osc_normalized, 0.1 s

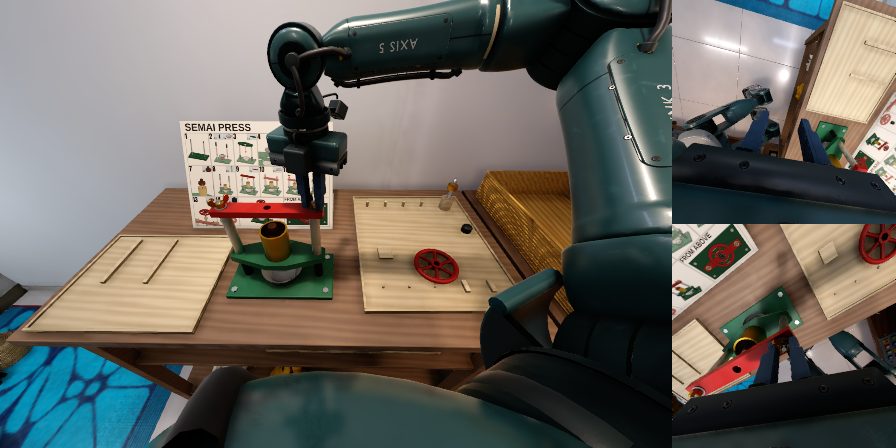R 421 -128 228, 0 -1 -100, -69 -73 1, 15. L 327 271 300, 0 0 -100, 91 -41 0, 42. Base. Head -24 42. Camera 106 -34 466, 68 -30 -67, -41 -91 0

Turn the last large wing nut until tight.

[0.000, 0.000, 0.000, 0.000, 0.000, 0.000, 0.99, 0.000, 0.000, 0.000, 0.000, 0.000, 0.000, 0.24, 0.000, 0.000, 0.000, 0.000, 0.000]
